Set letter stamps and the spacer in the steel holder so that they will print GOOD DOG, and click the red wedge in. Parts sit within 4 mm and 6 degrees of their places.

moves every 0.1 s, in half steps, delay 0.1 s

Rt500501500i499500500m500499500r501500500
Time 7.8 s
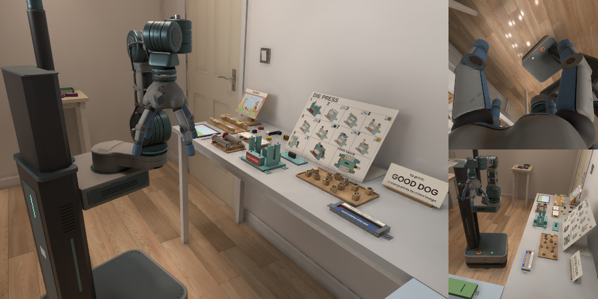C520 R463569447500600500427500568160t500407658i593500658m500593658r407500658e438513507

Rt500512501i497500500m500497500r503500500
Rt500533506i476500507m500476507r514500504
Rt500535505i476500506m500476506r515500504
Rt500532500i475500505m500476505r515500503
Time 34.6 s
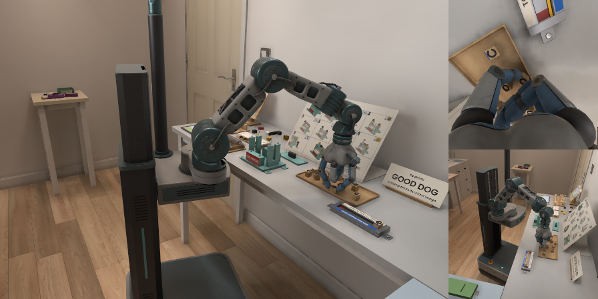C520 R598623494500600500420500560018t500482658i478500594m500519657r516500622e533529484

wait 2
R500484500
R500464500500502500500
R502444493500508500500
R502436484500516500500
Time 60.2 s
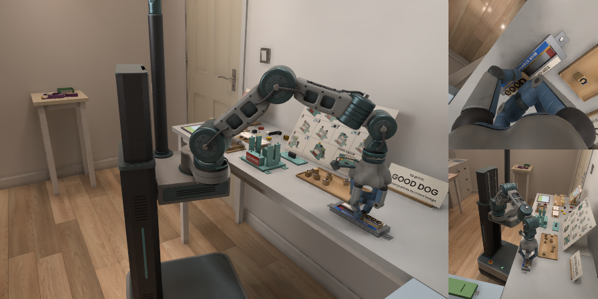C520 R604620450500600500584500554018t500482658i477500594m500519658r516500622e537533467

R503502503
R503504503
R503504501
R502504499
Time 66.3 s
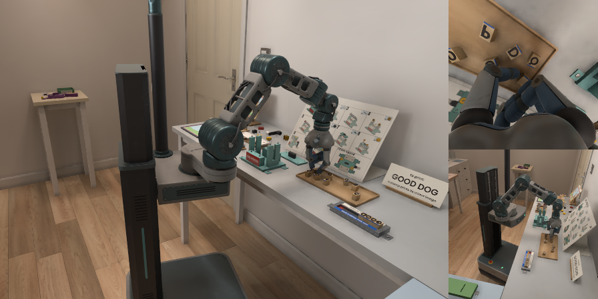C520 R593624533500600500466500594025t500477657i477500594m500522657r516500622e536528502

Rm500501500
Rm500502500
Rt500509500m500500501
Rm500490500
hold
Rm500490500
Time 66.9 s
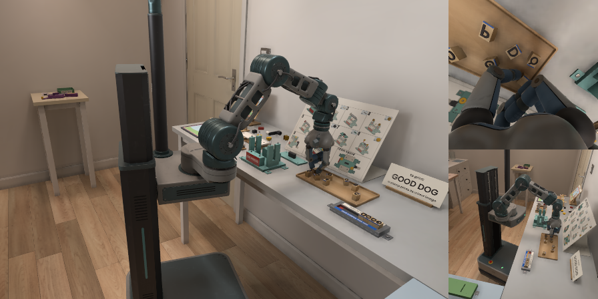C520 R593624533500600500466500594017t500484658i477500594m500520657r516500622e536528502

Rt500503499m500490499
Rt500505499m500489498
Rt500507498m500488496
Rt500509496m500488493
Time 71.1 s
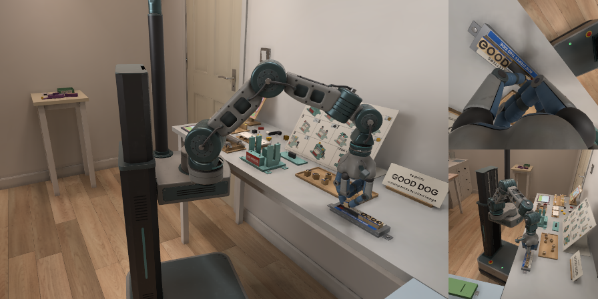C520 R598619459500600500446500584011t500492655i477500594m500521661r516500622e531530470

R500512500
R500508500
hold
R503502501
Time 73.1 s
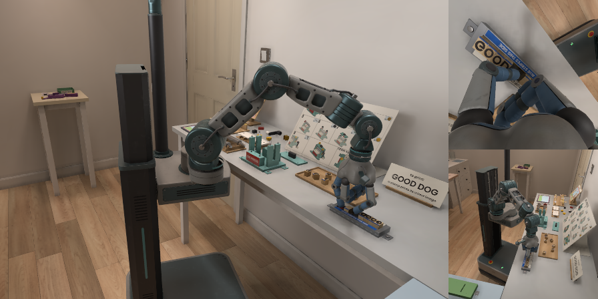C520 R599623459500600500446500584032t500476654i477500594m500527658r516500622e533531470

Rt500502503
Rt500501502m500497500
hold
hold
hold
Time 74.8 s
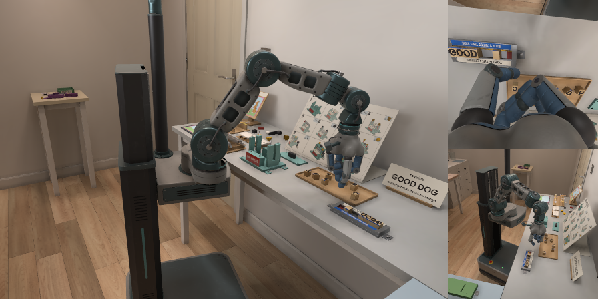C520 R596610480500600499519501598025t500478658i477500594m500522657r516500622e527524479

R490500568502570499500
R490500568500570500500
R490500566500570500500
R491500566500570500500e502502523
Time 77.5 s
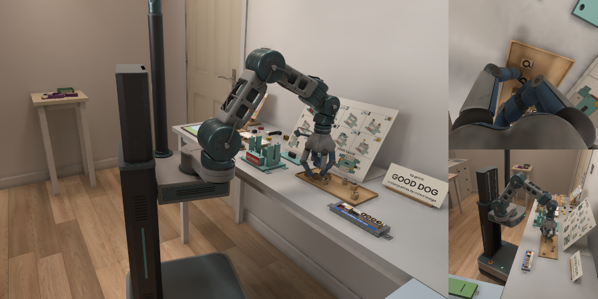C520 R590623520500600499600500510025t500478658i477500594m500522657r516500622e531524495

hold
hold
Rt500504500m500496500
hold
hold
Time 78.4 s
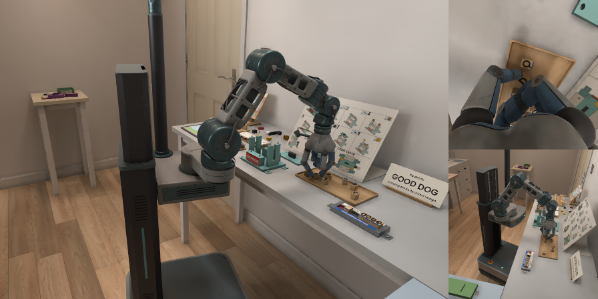C520 R590623519500600499600500510019t500481658i477500594m500519658r516500622e531524495

Rt500505497m500492497
Rm500491496
hold
hold
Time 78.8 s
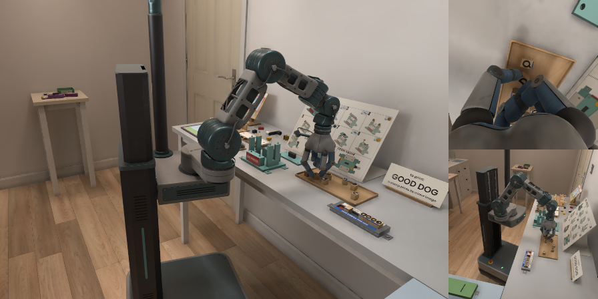C520 R590623519500600499600500510018t500482657i477500594m500519658r516500622e531524495

R500484500
R499466498
R501446491500498500500
R503436480500494500500e476494482
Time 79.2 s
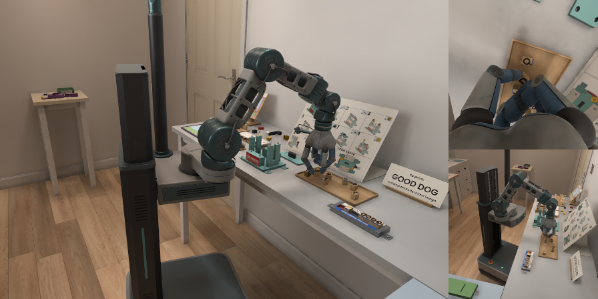C520 R590617519500600499599500510018t500482657i477500594m500519658r516500622e529522494

R506452455500488500500e480498476
R506476427500484500500
R511494408501480502500
R511500397501476502500
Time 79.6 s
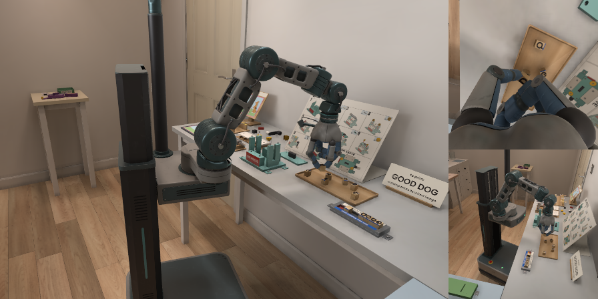C520 R591610508500600500598500519018t500482657i477500594m500519658r516500622e526521490

R510500393500474500500
R509500391499474498500
R510500393499476498500
R510500395500476500500
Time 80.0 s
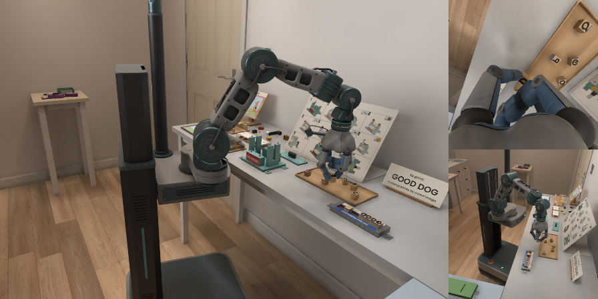C520 R594610482500600500592499539018t500482657i477500594m500519658r516500622e525522480

R509502402498476501500
R510506415498480501500
R508520443499486498500
R503534469499492498500e509522484
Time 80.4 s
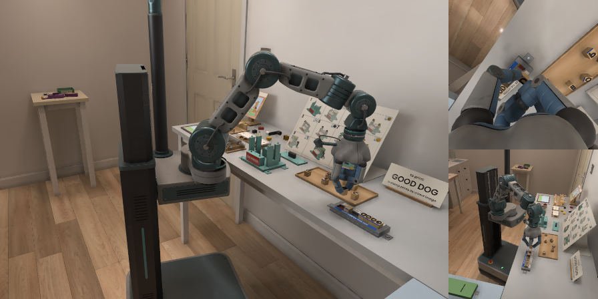C520 R596612464500600501585500552018t500482657i477500594m500519658r516500622e528525473

R501530487e503516492
R499518496498500501500
hold
hold
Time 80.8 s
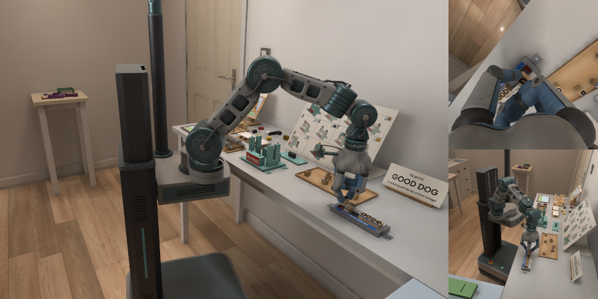C520 R596616462500600500584500554018t500482657i477500594m500519658r516500622e528527472

hold
hold
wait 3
R502504499
R504510499
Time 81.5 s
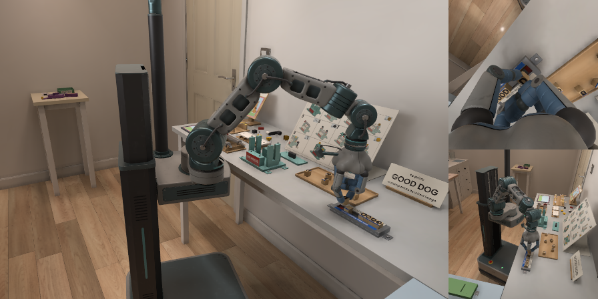C520 R596616462500600500585500553018t500482657i477500594m500519658r516500622e528527472

R502514499
R500514500
R500514500
R500512500
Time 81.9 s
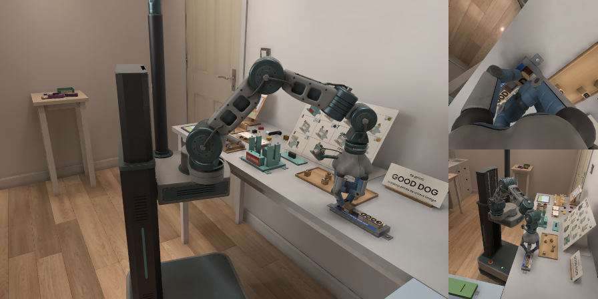C520 R596619462500600500584500553018t500482657i477500594m500519658r516500622e530528472

R500506500
R502502499
R504502500
R505504502
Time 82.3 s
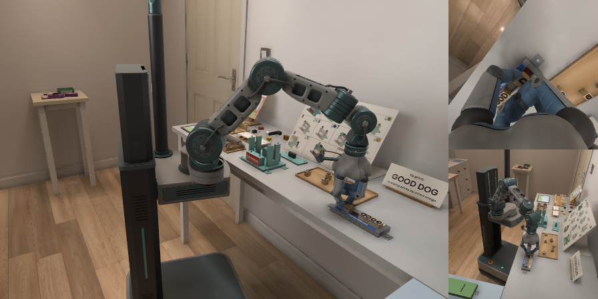C520 R597621462500600500585500553018t500482657i477500594m500519658r516500622e531528472

hold
R501504502
R500504500
R502504499
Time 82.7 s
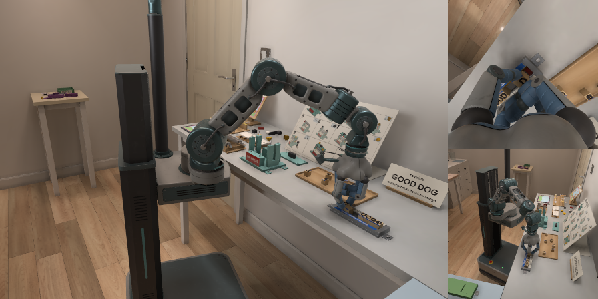C520 R597621462500600500585500553018t500482657i477500594m500519658r516500622e531529472

R504502494
R506502489
R509500486
R509500486
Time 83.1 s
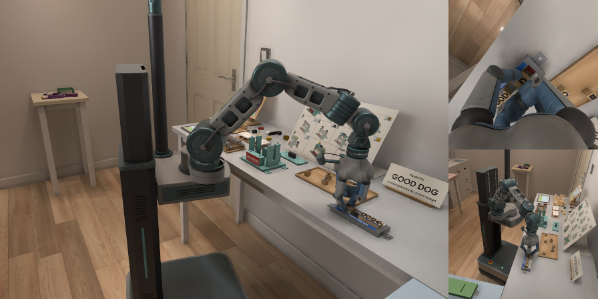C520 R598622461500600500584500553018t500482657i477500594m500519658r516500622e532529471

R509500484
R509500486
R511500485
R509500486499500498500
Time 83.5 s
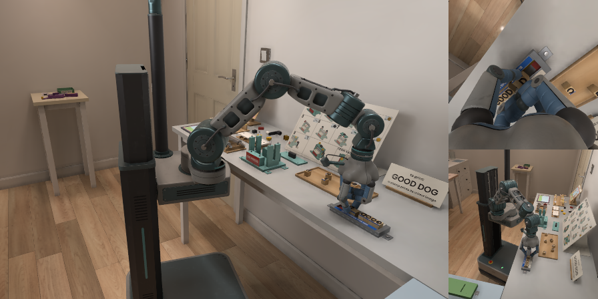C520 R600622458500600500584500554018t500482657i477500594m500519658r516500622e534530470

R506500489
R503498492
hold
hold
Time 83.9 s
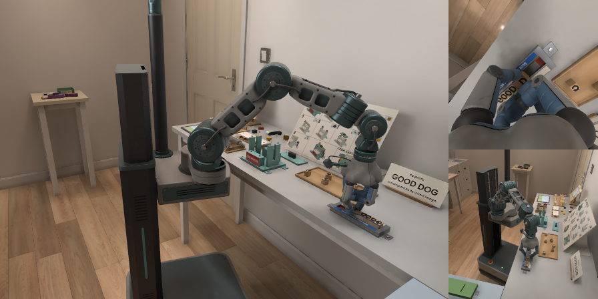C520 R601622455500600500584500554018t500482657i477500594m500519658r516500622e535531469

R500500500
hold
Rt500494500m500503500
Rt500491499m500505500
Rt500488499m500506500
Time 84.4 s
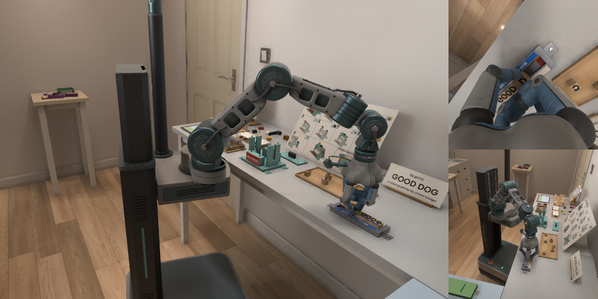C520 R601622455500600500584500554024t500477657i477500594m500520658r516500622e535531469

Rt500496500m500503500
Rt500503501m500500499
Rt500506501
hold
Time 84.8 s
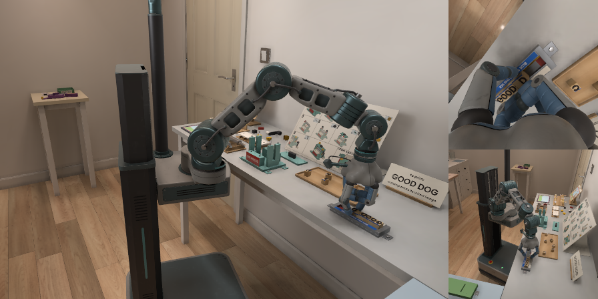C520 R601622455500600500584500553028t500476657i477500594m500523657r516500622e535531469

hold
Rt500501500
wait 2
R500484500
R501468502
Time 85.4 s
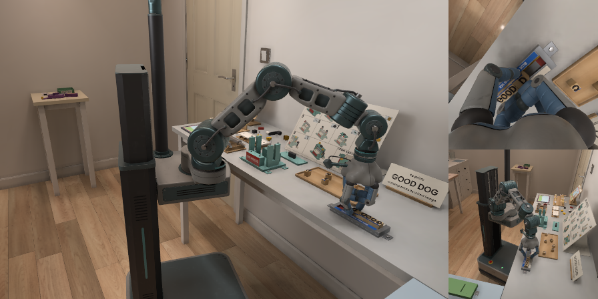C520 R601621455500600500584500553026t500478657i477500594m500522657r516500622e534531469

R502450510500496500500
R506442521501490502500
R512456542501480502500
R519482566500470500500
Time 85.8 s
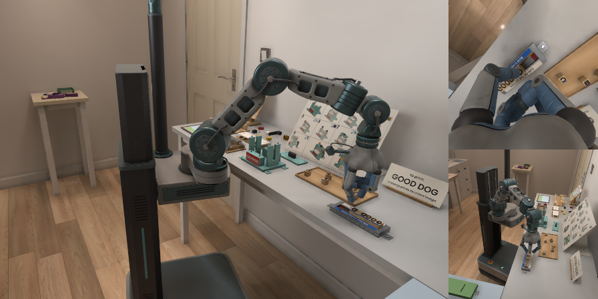C520 R602611458500600500582500558026t500478657i477500594m500522657r516500622e533528471

R524496583500464500500
R526500593500460500500
R528500594500458500500e525510537
R528500594500458500500e525514537
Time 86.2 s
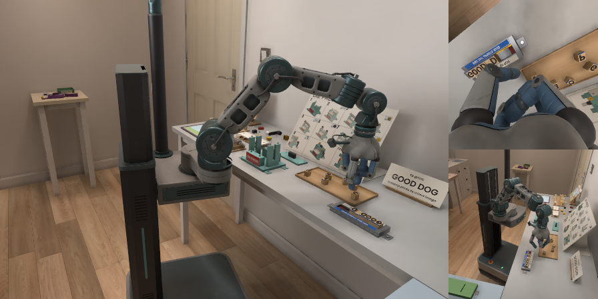C520 R607610476500600500563500578026t500478657i477500594m500522657r516500622e536527478

R526500595500458500500
R526500595500458500500
R526500589500460500500
R524502579500464500500
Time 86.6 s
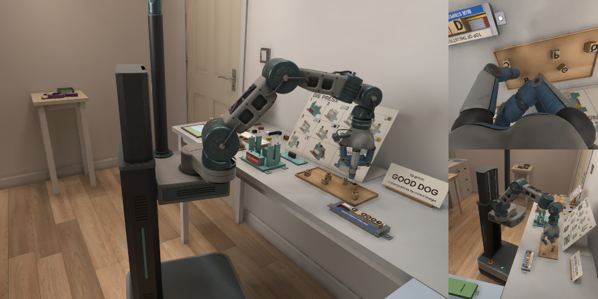C520 R613610497500600500536500593026t500478657i477500594m500522657r516500622e542530487

R517512560500474500500
R511522539502484499500
R507520517502492499500
R501514504
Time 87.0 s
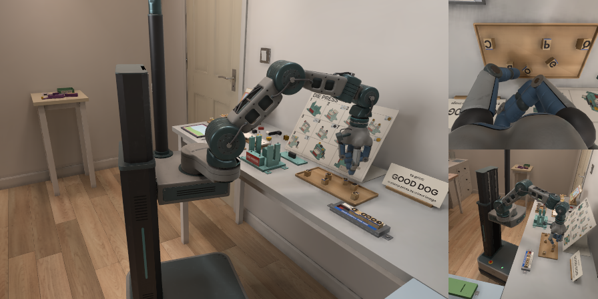C520 R616613508500600500519500598026t500478657i477500594m500522657r516500622e547532493

R500506500
R500502500500500500500
hold
R500500500
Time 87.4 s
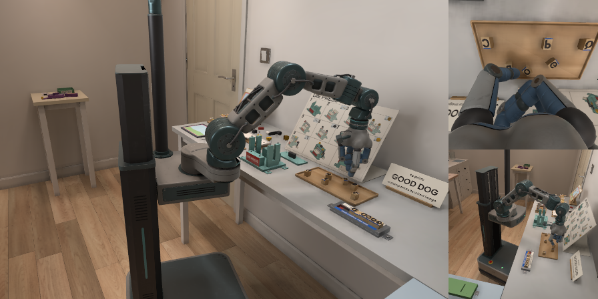C520 R616614508500600500518500598026t500478657i477500594m500522657r516500622e548532493

hold
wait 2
R493514505500498500500
R488526509
R488534509500498500500
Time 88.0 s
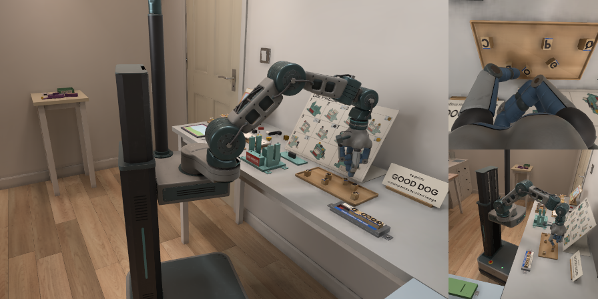C520 R616615508500600500518500598026t500478657i477500594m500522657r516500622e547532494

R493534505
R498528501
R500518500
hold
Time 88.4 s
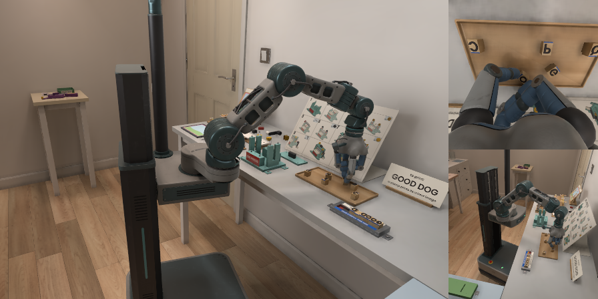C520 R614622509500600500517500599026t500478657i477500594m500522657r516500622e548534494

hold
hold
Rt500504500m500496500
hold
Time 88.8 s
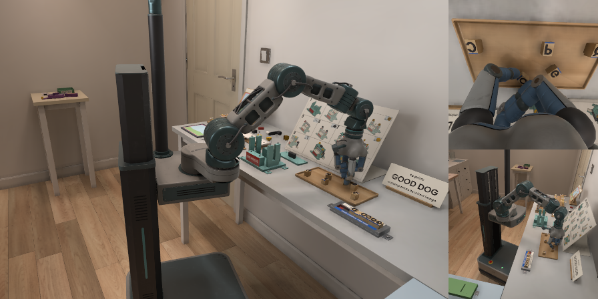C520 R614623509500600500517500599025t500478657i477500594m500522657r516500622e548534494

hold
Rt500502500m500497500
Rt500503500m500496500
Rt500504500m500494500
